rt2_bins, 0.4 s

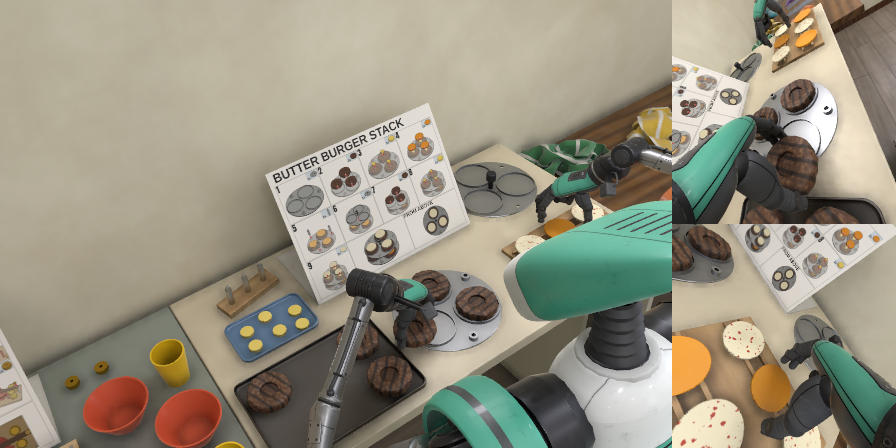R 529 -373 46, 0 -1 -100, 82 57 -1, 80, tips 15 -1 124, 24 94 126, 6 94 125, -10 40 66, -22 39 60. L 445 73 51, -1 0 -100, -46 89 0, 75, tips 15 0 125, 24 -90 125, 6 -90 125, -10 -42 56, -22 -42 50. Base. Camera -290 501 1038, 71 -29 -64, -46 -88 -11

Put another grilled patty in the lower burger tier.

0 128 128 128 128 128 128 42 128 128 128 128 128 128 128 128 128 128 128 128 128 128 128 135 97 114 129 127 120 93 128 128 128 128 128 128 128 128 128 128 128 128 128 128 128 128 128 128
